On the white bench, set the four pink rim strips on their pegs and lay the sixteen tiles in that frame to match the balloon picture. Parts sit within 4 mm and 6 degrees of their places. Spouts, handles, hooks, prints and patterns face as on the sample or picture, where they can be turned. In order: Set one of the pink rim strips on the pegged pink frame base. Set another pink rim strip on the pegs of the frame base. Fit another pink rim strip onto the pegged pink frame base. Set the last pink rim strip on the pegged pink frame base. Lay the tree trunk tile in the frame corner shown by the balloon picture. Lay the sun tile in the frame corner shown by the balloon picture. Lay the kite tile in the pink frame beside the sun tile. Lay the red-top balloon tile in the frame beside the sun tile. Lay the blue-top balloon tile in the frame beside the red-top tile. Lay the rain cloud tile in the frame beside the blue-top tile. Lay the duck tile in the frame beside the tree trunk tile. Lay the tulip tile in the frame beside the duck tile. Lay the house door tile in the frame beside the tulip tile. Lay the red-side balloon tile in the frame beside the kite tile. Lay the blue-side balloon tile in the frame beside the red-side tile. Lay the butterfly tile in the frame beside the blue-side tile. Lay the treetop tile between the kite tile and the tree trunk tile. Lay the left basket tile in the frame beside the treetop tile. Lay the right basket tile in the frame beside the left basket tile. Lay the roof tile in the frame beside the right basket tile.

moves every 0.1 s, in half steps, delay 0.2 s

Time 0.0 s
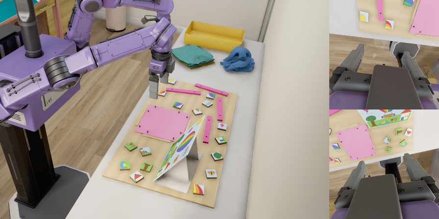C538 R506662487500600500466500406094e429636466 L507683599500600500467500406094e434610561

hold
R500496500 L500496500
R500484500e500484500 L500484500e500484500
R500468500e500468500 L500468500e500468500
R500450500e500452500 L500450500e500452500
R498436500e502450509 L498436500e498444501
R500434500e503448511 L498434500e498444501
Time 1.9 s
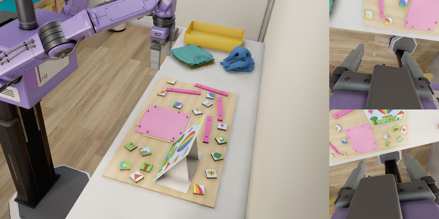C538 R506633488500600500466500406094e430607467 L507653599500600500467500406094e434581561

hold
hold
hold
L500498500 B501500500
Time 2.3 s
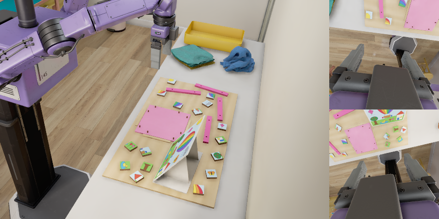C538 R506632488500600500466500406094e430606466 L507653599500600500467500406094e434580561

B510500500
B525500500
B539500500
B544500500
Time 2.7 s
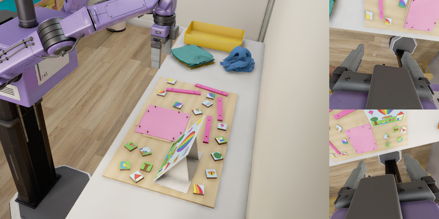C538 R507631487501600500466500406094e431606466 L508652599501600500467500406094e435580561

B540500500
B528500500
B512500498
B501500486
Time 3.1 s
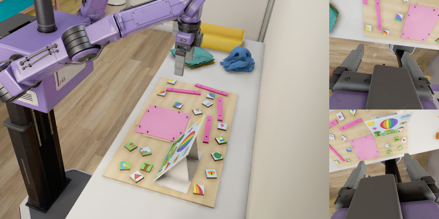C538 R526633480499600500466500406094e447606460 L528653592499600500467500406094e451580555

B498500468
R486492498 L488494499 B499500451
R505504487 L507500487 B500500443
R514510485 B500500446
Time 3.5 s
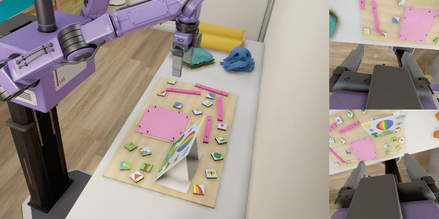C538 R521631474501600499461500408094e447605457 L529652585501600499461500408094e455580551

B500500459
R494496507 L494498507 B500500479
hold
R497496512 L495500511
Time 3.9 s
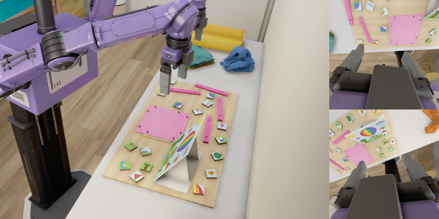C538 R515633453500600501448500414094e436605449 L539653562500600501448500414094e459581541

hold
L505502497
hold
hold
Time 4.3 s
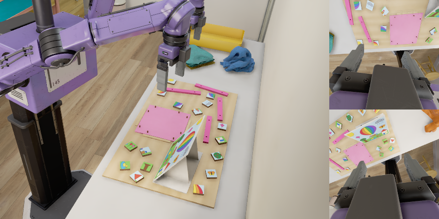C538 R514632455500600500448500414094e435605449 L538653564500600500448500414094e459580541

hold
hold
R502500500
hold
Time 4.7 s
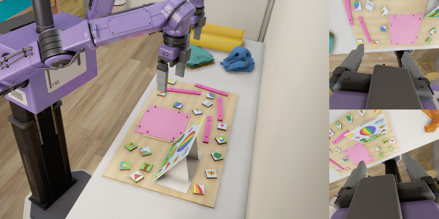C538 R514632455500600500448500414094e435605449 L537652564500600500448500414094e459580541

hold
hold
R490498491 L500504516500498500460
R481500477 L502516533500494500460
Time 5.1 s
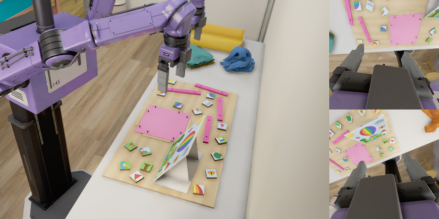C538 R514632455500600500448500414094e435605449 L538653564500600500448500414094e459580541

R463500449 L504546559500488500460
R445500426 L503580577500484500479
R426498403e417462396 L502616587500480500500e564518523
R413498387e406472391 L505640586500478500500e580526525
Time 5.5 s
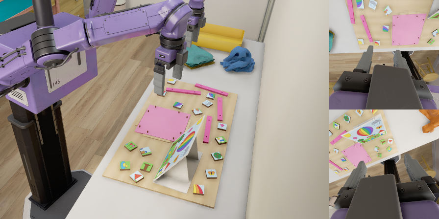C538 R511632450500600500448500414094e432603444 L538657570500600500452500412040e461580543

R407500379e403484395 L504656580500476498500e590536527
R404500374e401492404 L504664573502476499500e595546533
R404500374e402502415 L502668566502476499500e598556537
R404500374e408508425 L501672560502476499500e600566544
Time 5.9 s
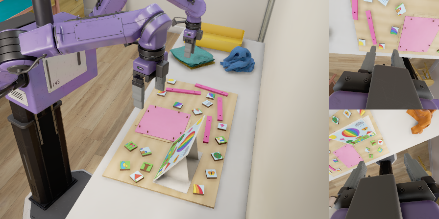C538 R497632432501600500448500414094e417597427 L539679583500600499463499407040e473584547

R410500384e417512437 L501674554500476498500e599576550
R421500397e428514451 L502674548500474498500
R440500421e447514466 L502668542500476498500
R459500444e466510479 L503654536502478499500
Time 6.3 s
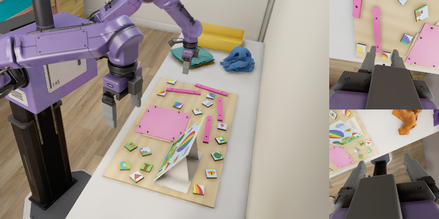C538 R481632412501600500448501414094e401598413 L540708593500600499476499403040e489594554

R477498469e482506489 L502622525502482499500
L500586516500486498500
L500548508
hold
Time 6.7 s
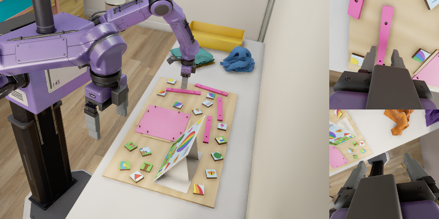C538 R474632403500600500448500414094e393600408 L540732599499600500488500401040e502609562

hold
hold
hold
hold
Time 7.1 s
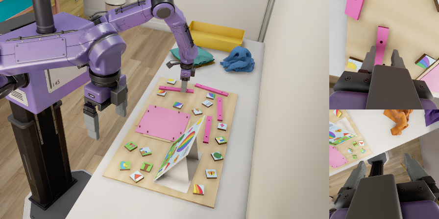C538 R474632403500600500448500414094e393600408 L540736599500600500490500400040e505613565

L491490504
R500500500 L480484507
L464484511
L455494515500498500500
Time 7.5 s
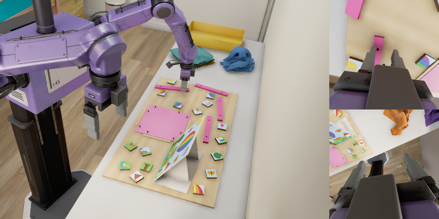C538 R474632403500600500448500414094e393600408 L539735600500600500490500400040e504613565

L455508515
L464518513
L477524509
L489524503
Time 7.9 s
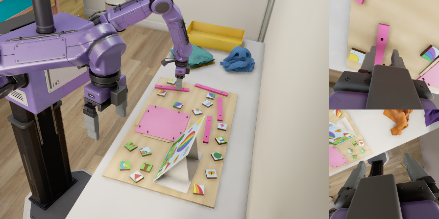C538 R474632402500600500448500414094e393600408 L533735602500600500491500400040e502609567

L496520501
L498514500
hold
hold
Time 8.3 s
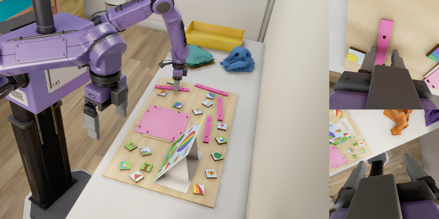C538 R474632403500600500448500414094e393600408 L530738603500600500491500400040e503611570

hold
L500500500500500500472
hold
hold
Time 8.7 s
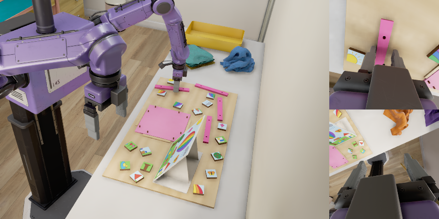C538 R474632403500600500448500414094e393600408 L530739603500600500491500400039e504611570

hold
hold
hold
L499488496
L499474489
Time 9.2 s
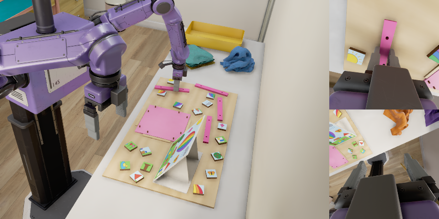C538 R474632403500600500448500414094e393600408 L530739603500600500491500400022e503611570

L492450467
L483438436500502500500
L472438398500508500500e455440418
L465452369500512500500e450448407
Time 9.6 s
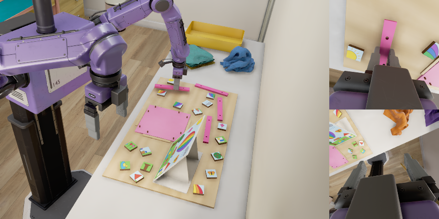C538 R474632403500600500448500414094e393600408 L530734600500600500491500400022e502608568

L461476352500516502500
L461496347500520502500
L462518358500522502500
L468532376500520500500
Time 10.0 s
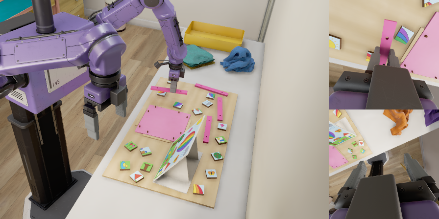C538 R474632402500600500448500414094e393600408 L525727579501600500485500401022e494599554

L476536409498516500500
L484534440498510500500
L491522471498506501500
L497512489
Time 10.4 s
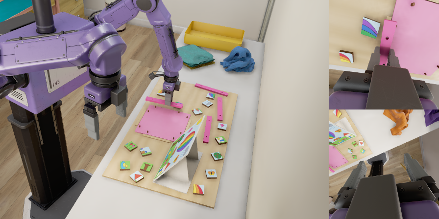C538 R474632402500600500448500414094e393600408 L519731559500600501474501403022e490599544

hold
hold
hold
L511500497
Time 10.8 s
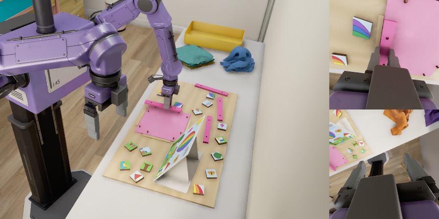C538 R474632403500600500448500414094e393600408 L519734557500600500472500404022e491600543

L522498493e498510477
L529498491e499514473
L529498491e500512477
L520498493
hold
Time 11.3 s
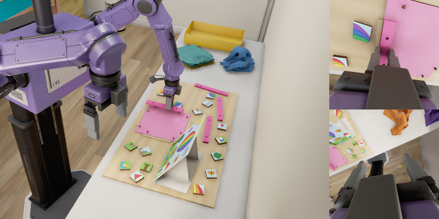C538 R474632403500600500448500414094e393600408 L521734556500600500472500404022e491602541

hold
hold
hold
L500500500
